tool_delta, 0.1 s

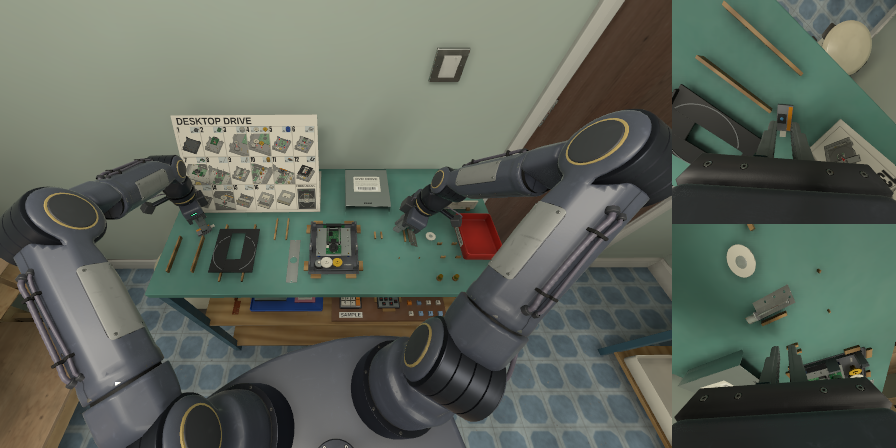R 187 666 466, -35 93 13, -36 0 -93, 12. L -411 684 488, -1 100 0, -57 0 82, 19. Base. Head -15 54. Camera 724, 0 81 58, 100 0 0

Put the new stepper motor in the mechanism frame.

R533486486488494472500 L500500500 B500500500
